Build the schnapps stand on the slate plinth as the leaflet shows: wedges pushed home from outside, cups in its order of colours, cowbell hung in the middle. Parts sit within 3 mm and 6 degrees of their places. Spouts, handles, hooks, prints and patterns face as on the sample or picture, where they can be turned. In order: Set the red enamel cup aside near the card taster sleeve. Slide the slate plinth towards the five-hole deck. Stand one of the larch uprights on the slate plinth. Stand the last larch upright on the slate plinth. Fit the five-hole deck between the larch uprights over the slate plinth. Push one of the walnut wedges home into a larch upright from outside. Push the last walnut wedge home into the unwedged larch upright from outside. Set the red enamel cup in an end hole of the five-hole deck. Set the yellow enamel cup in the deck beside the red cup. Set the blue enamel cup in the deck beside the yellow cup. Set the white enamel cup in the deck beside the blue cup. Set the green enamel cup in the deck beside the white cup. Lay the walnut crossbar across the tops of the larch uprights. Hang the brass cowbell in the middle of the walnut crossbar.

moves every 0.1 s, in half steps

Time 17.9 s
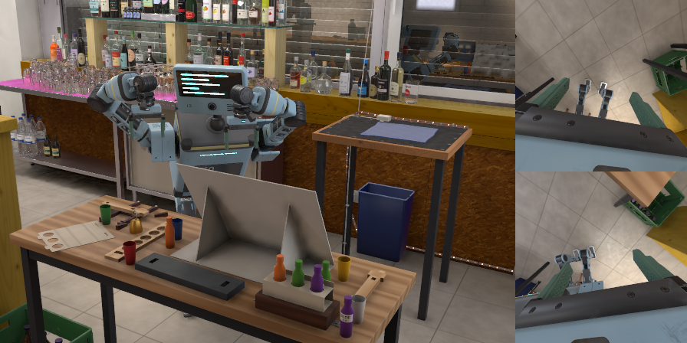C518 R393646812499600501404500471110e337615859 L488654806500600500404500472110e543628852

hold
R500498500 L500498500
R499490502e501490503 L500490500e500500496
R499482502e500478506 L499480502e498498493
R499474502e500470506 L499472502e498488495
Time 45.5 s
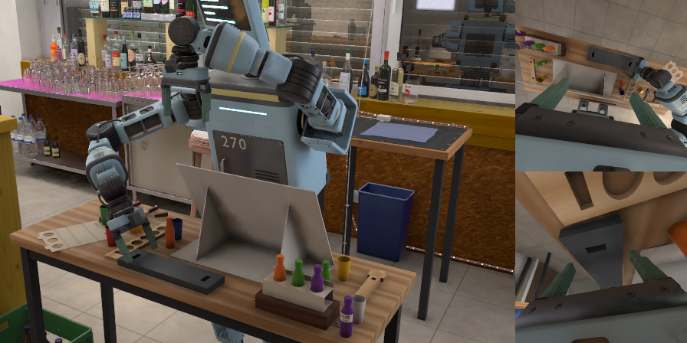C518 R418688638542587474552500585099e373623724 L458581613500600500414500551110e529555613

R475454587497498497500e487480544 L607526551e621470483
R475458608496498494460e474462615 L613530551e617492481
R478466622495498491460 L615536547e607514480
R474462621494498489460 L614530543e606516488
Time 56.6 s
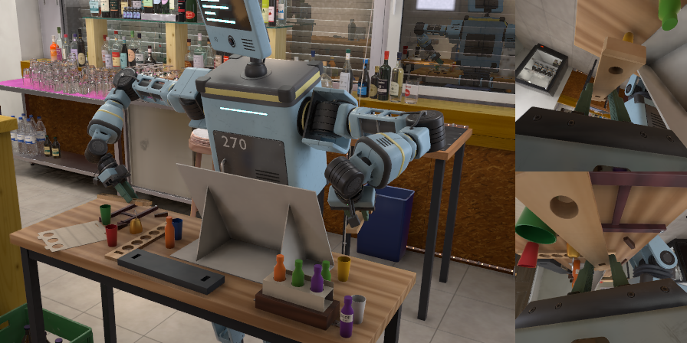C518 R396677719562571467529518594029e381589794 L568642604531572562406512533029e610586617

R514460443460458519500 L455416493492478488500e472438489
R517464440456452524500 L448414490488464482500e469438490
R516466438453448527500 L445418487484454476500e467444496
R516472438453448527500 L444428484482446474500
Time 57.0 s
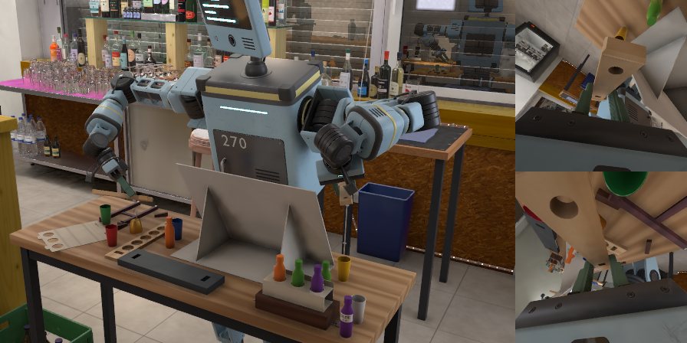C518 R399668706562571466490550586029e379592790 L557623601525575562404526507029e604573615

R515476439454448525500 L446438485483440472500
R514474437451448526500 L445440483484436470500e475478492
R514480437453448527500 L443450480486432469500
R513486434453446527500 L442458479487430467500e468480489
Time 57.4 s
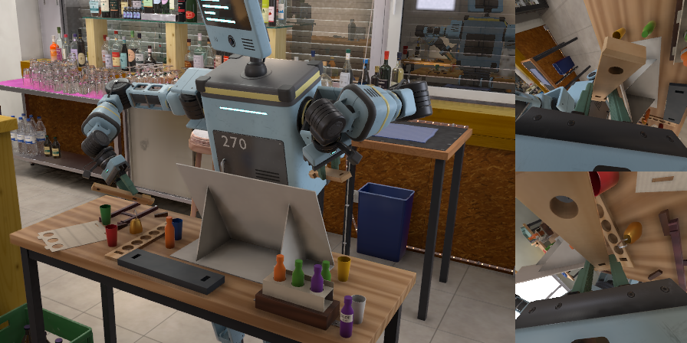C518 R403664692562571466450569552029e374597783 L545611597512578562420545459029e597567613

R511490433453446527500 L440464477489430468500
R512494436453448527500 L437474475493430469500
R512494436452448529500 L435480474495428470500e462486487
R513498434452448529500 L433490474497428469500
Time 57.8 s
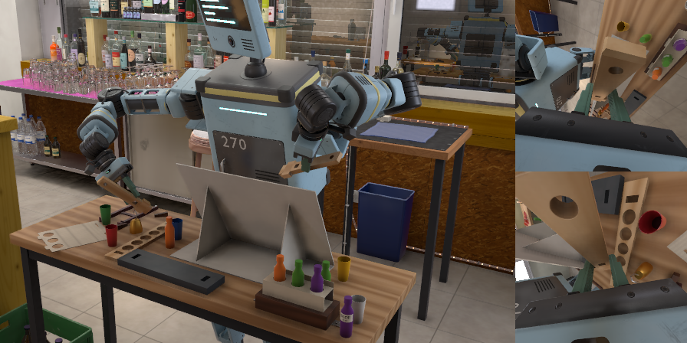C518 R405662678561571465424565500029e370603771 L531604592499580560465556425029e589562611

R512502432453448527500e486520438 L433500474499428470500
R511506433453448527500 L432510476501428470500e468502488
R511508433452446529500 L433518480505426470500
R516512433455448527500 L435528485509428471500e477514487
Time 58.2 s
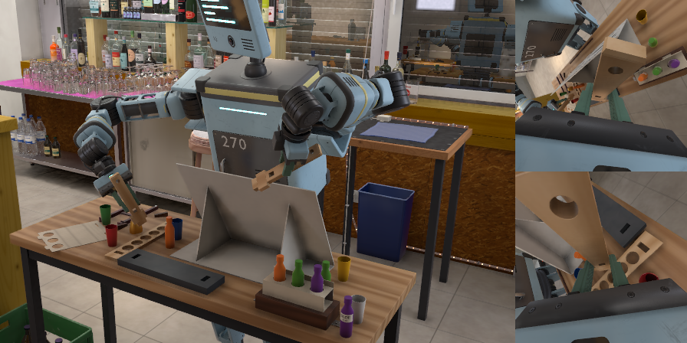C518 R408664663561571465424540449029e367609758 L516606587486581557522559422029e581562608

R514510426455450527500 L435530490508428473500e485516488
R515518424460456525500 L437540497511428472500e490520487
R517526425469464520500e506530425 L441546503515428474500e492524488
R514524432475474514500e510522435 L443544508516430476500e497522490
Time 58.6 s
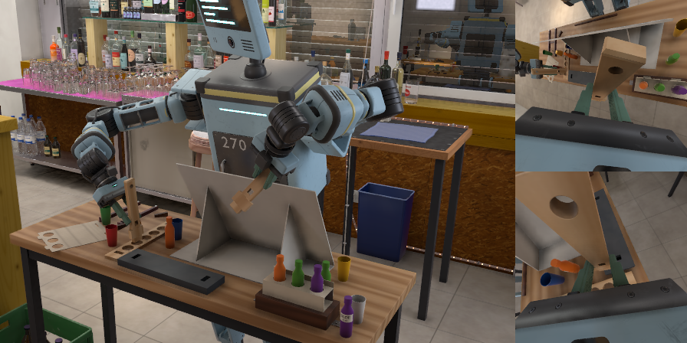C518 R411668647561571464443508418029e368616741 L502615585473581553570554453029e577566605

R509522456486486508500 L446548511520430478500e494512493
R505528481497496503500 L448558516522430476500e495518491
R500512494497500501500 L449554521524432477500e500520494
R500502500 L452554524526432478500e500520494
